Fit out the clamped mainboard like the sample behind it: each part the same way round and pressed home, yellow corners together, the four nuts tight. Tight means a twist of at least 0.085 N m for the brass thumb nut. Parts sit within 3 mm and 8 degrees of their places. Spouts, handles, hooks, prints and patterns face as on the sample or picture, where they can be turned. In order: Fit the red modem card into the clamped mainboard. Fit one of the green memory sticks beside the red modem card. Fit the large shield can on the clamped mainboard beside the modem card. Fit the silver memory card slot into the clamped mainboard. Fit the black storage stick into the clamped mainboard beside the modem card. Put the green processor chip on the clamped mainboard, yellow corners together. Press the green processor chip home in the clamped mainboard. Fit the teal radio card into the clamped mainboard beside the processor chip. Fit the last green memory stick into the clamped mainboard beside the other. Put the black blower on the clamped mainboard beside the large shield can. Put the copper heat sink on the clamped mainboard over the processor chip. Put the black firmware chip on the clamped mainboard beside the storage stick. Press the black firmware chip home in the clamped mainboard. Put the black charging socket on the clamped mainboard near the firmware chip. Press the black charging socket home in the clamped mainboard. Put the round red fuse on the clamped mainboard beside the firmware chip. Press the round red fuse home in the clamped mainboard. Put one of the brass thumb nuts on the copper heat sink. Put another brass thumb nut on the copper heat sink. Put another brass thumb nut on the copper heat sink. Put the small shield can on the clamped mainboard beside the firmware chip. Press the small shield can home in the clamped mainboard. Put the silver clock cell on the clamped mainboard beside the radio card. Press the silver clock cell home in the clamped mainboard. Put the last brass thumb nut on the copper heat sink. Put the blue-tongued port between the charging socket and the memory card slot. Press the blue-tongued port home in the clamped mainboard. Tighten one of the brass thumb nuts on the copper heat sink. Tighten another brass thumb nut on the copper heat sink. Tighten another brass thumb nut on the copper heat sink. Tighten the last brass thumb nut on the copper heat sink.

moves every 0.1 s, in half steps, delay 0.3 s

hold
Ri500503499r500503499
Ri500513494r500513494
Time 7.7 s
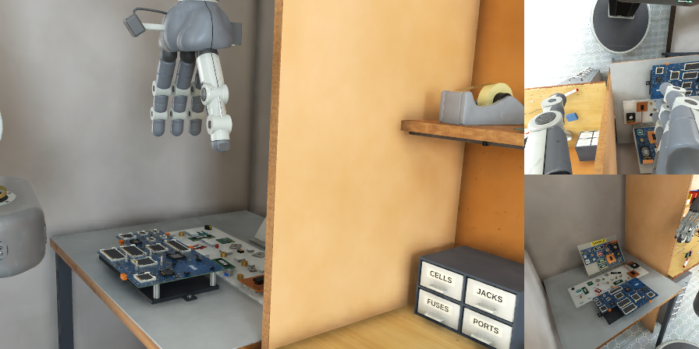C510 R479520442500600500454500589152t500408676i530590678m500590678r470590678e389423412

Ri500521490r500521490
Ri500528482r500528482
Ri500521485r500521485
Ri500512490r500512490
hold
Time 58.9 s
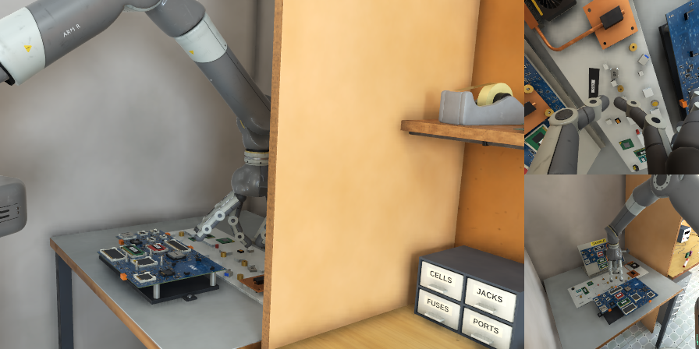C510 R504594545498600499400498491007t500484676i530624657m500514678r470625657e445466495

hold
R500500500
hold
R500512500
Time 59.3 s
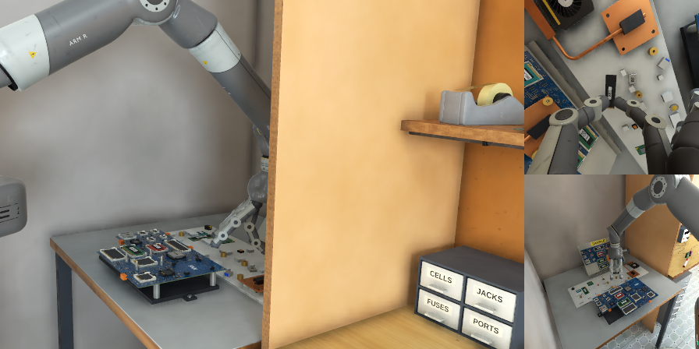C510 R509596544499600500400499493007t500484676i530624657m500514678r470625657e447467495

R499522502
R499526502
R500524500
R500518500
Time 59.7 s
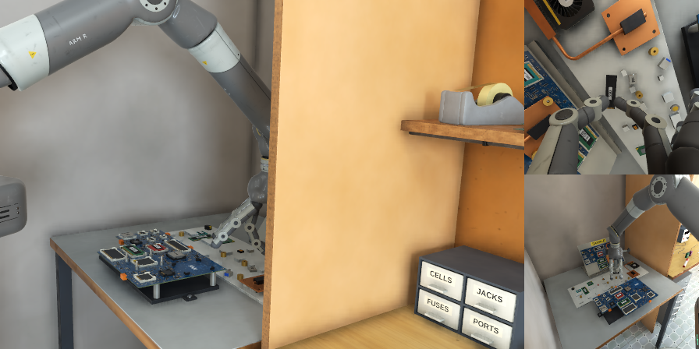C510 R509597544500600500400500493007t500484676i530624657m500514678r470625657e447468495

R500510500
hold
R498502499
hold
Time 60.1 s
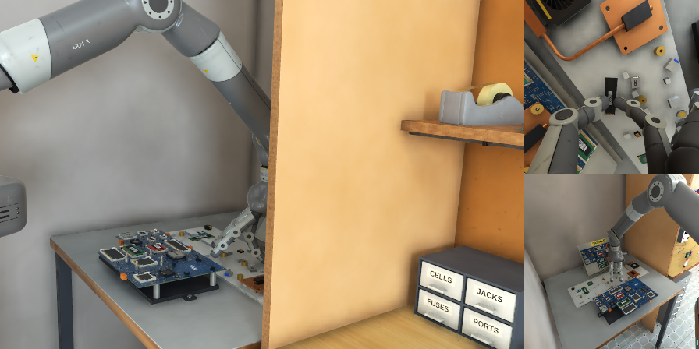C510 R509602544500600500400500493007t500484676i530624657m500514678r470625657e449471496

hold
Rt500504500m500496500
Rt500505500m500495500
Rt500505500
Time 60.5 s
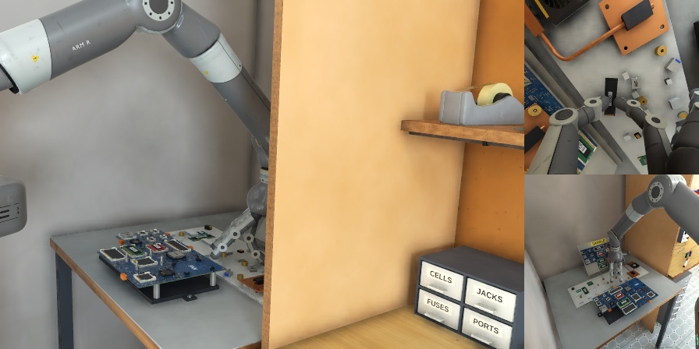C510 R509602544500600500400500493007t500484676i530624657m500514678r470625657e449471496

Rt500505500m500494500
Rt500502499i500499502m500496498r500498501
Ri500496504r500496504
Ri500494505r500493506
Ri500493506r500492506
Ri500493506
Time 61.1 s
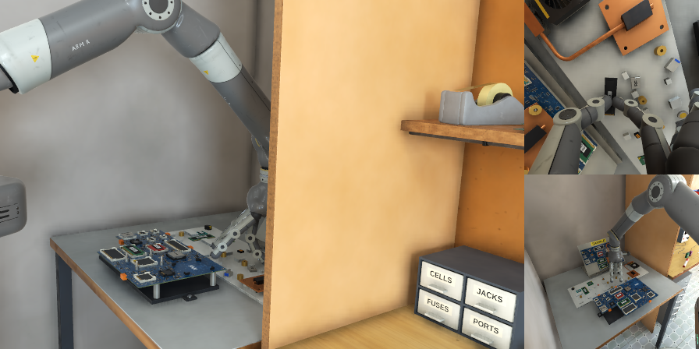C510 R509602544500600500400500493000t500488676i530624657m500510679r470624657e449471496

Ri500492506r500495504
Ri500496503r500495503
R500498500i500500499r500496503
R500484500i500499500
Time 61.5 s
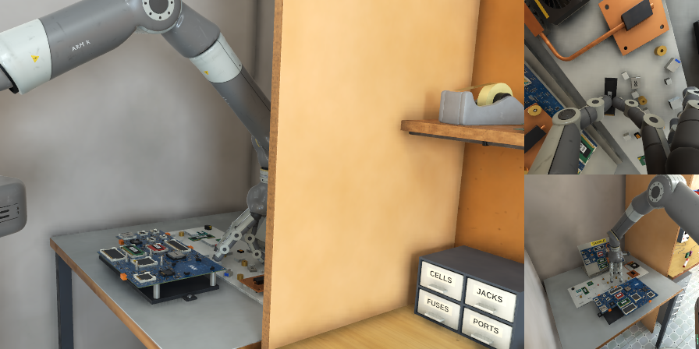C510 R509602544500600500400500493000t500488676i530618663m500511678r470616664e449471496

R494466501500496500500i500498501r500499501
R469446499500488500500
R442438498500478500500
R410448496500470500500e456430472
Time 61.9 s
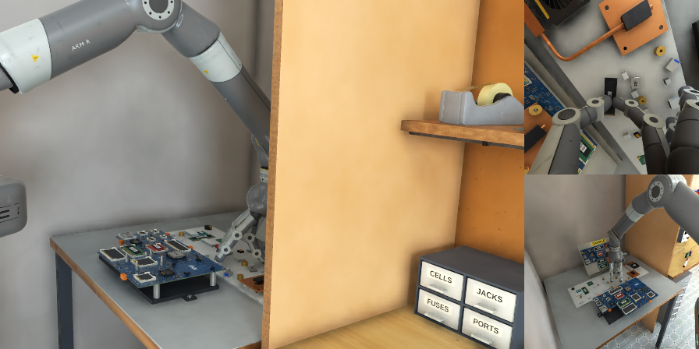C510 R509601544500600500400500493000t500488676i530614665m500510678r470611667e448470496

R387464494497466501500e453432470
R375478495497464501500e459440468
R372488496499462502500
R377496494499464502500
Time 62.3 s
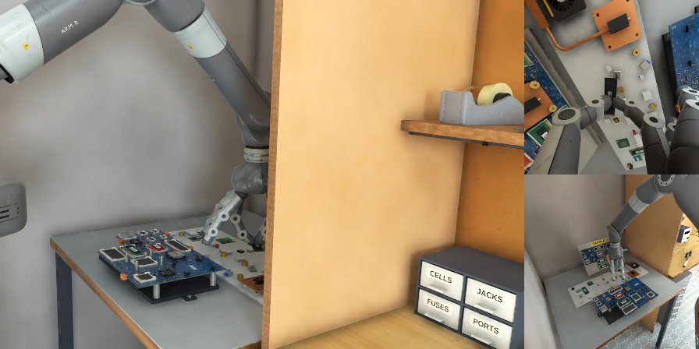C510 R497589544500600501402500478000t500488676i530611667m500510678r470611668e441457491

R386500495499468502500
R410502499499478502500
R440502497499486502500
R471500498
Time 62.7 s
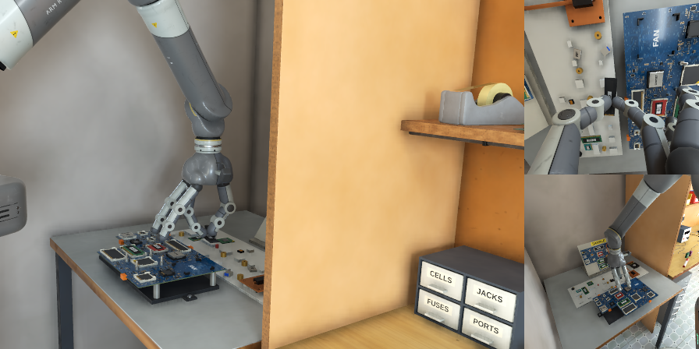C510 R466586542501600500414501449000t500488676i530611667m500510678r470611668e428444486

hold
R500500500
hold
R500502500
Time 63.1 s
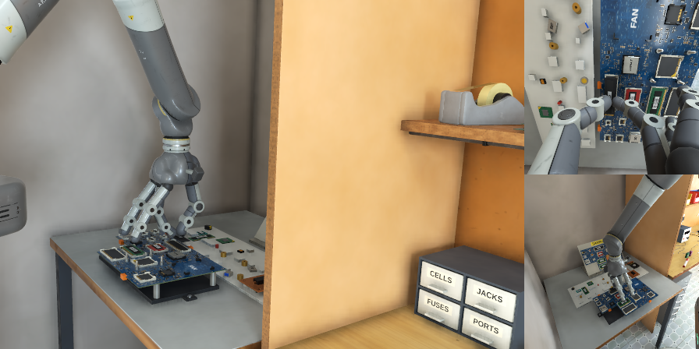C510 R455587542501600500419500441000t500488676i530611667m500510678r470611668e425442486

R500508500502498501500
R502514501
R500518500
R499518502
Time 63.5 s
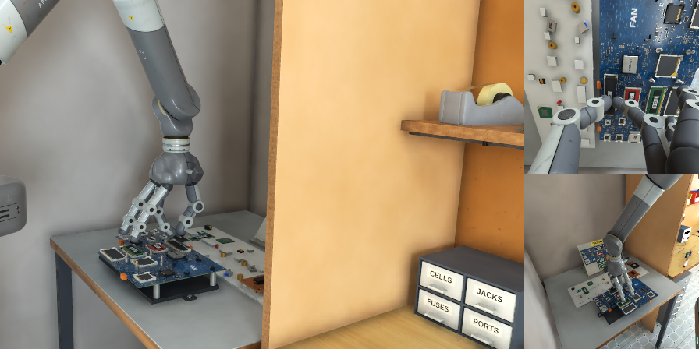C510 R455587542500600499419500442000t500488676i530611667m500510678r470611668e425442486

R500512500
R500508500
R500508500
R500512500
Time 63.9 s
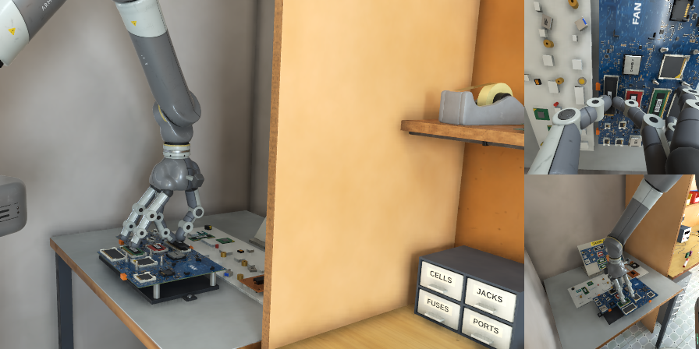C510 R455590542500600500419500441000t500488676i530611667m500510678r470611668e427444487

R500516500
R500520500
R500522500
R498526499
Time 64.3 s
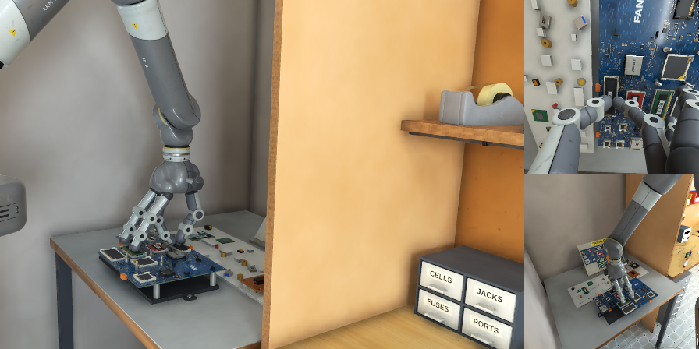C510 R455592542500600500419500441000t500488675i530611667m500511678r470611668e428444488

R498528499
hold
hold
R498514499t500500501m500496499r500501499
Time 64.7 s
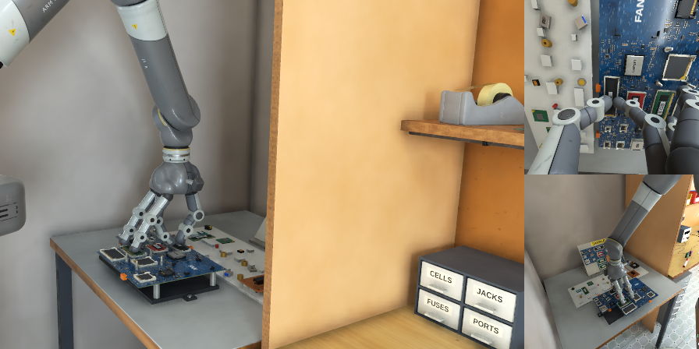C510 R455592542500600501419501441000t500489675i530611667m500512677r470611668e428445488

R498504499t500495501i500506496m500501501r500506495
R498500499t500490501i500511492m500508501r500512491
R500496500t500488501i500512491m500510501r500512490
R504486505500504500500t500487501i500509493r500509493
R509478515500514500500t500493500
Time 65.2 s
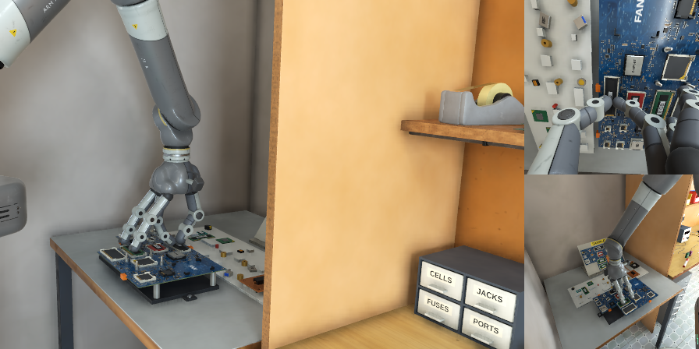C510 R455592542500600500419500441001t500488675i530614665m500512677r470613666e428444488

R523482541500538500500t500497500
R536494569500562500500
R545504589499584502500
R551508595500598500500
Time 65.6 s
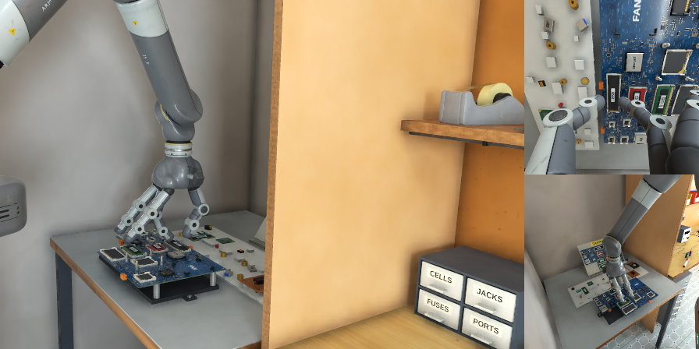C510 R456589545500600500415500448022t500476676i530624658m500521678r470625657e427444488

R551512595501604498500
R551516595501604498500
R550520592500598500500
R549522586501588498500e493578569
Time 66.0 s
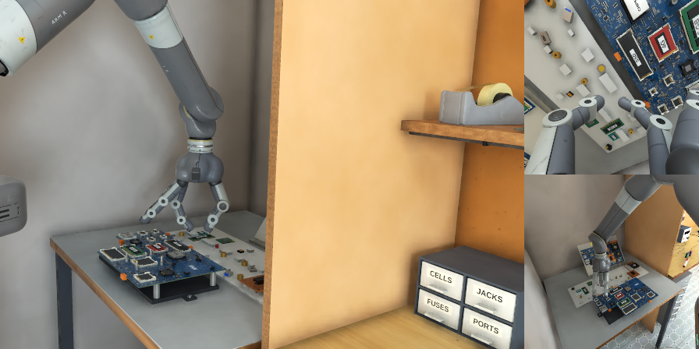C510 R467589564499600500401499512023t500476676i530624658m500522678r470625657e428452500

R536522569501566498500
R523520549501542498500
R515512521501522498500
hold
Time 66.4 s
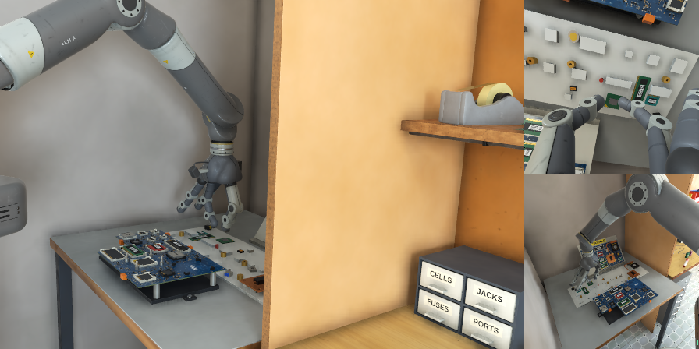C510 R477594583499600500433500574023t500476676i530624658m500522678r470625657e427469516

hold
hold
R500512500
R500524500
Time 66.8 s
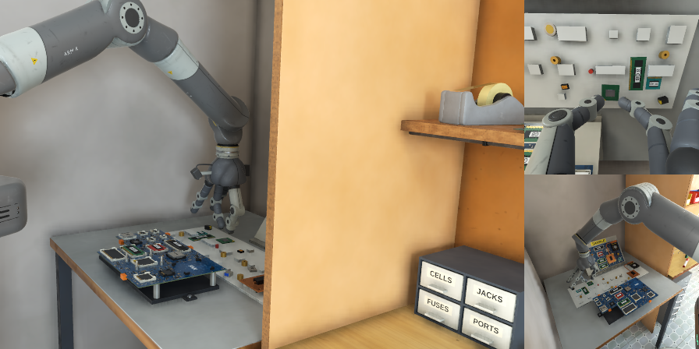C510 R480596588500600500445500583023t500476676i530624658m500522678r470625657e428476521

R498528499
R500524500
R500516500
R500510500
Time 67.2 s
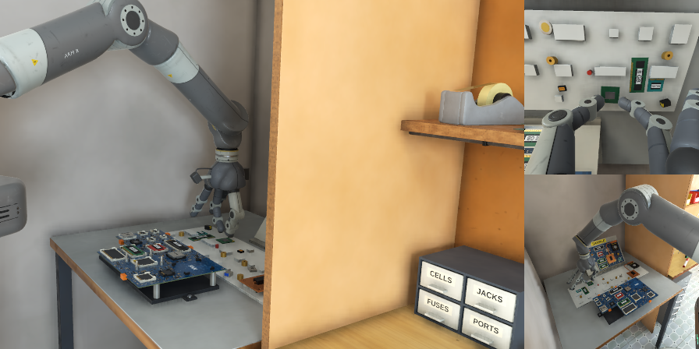C510 R479599588500600500444500583023t500476676i530624658m500522678r470625657e428477521

R500506500
hold
Rt500501500
hold
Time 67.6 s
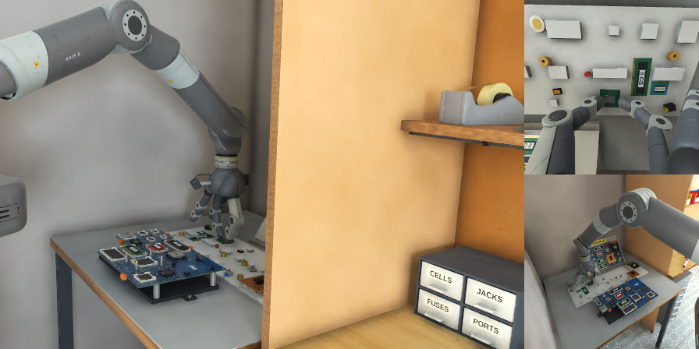C510 R479602588500600500444500583023t500476676i530624658m500522678r470625657e429480522

Rt500504500m500495500
Rt500505500
Rm500495500
Rt500505500m500494500
Rt500505500m500495500
Rt500501500i500501499m500498499
